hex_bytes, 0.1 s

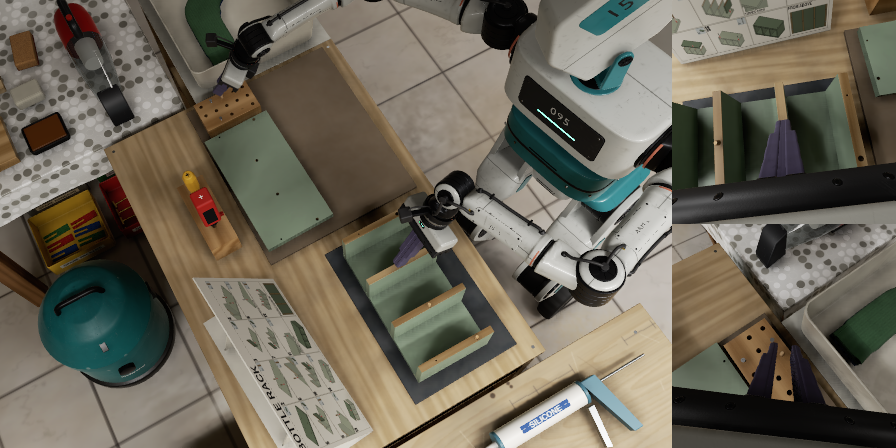R -366 1531 1035, -48 87 13, 26 0 96, 20. L 71 1487 543, -37 90 -21, -49 0 87, 0. Base. Camera 1628, -4 92 39, 100 5 0

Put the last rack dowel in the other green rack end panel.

800800800800800800D75800800800800800800FF5800800800
